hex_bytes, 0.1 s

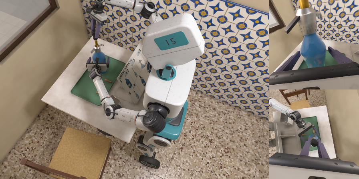R -227 1003 989, -21 95 -23, -73 0 68, 28. L -225 1262 993, -2 47 88, 100 0 2, 128. Base. Camera 1403, 3 87 50, 100 -4 0

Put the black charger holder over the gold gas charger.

800800800800800800FFB80080080080080080048C800800800
